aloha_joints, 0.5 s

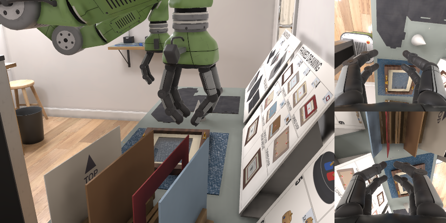R joints -2 21 53 31 130 135 -40, 616 -178 190, -2 1 -100, -99 14 2, 14, tips 18 -15 147, 18 15 147, -18 14 147, -18 -15 147. L joints 11 -20 55 84 74 -163 -112, 430 263 146, 0 0 -100, 100 8 0, 54, tips 18 35 146, 18 -35 147, -18 -35 146, -18 35 146. Torso joints 739. Base. Camera 725 -710 383, -26 91 -33, 96 26 -4
[0.186, -0.358, 0.952, 1.470, 1.286, -2.849, -1.960, 0.43, 0.018, 0.035, 0.146, 0.018, -0.035, 0.147, -0.018, -0.035, 0.146, -0.018, 0.035, 0.146, -0.031, 0.375, 0.929, 0.535, 2.276, 2.352, -0.702, 0.11, 0.018, -0.015, 0.147, 0.018, 0.015, 0.147, -0.018, 0.014, 0.147, -0.018, -0.015, 0.147, 0.739, 0.000, 0.000, 0.000]

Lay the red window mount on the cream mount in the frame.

[0.186, -0.357, 0.952, 1.469, 1.286, -2.849, -1.959, 0.43, 0.019, 0.036, 0.147, 0.018, -0.035, 0.146, -0.018, -0.035, 0.146, -0.018, 0.035, 0.146, 0.190, 0.391, 0.935, 0.484, 2.276, 2.336, -0.906, 0.11, 0.018, -0.014, 0.147, 0.018, 0.015, 0.147, -0.018, 0.015, 0.147, -0.018, -0.015, 0.147, 0.739, 0.000, 0.000, 0.000]
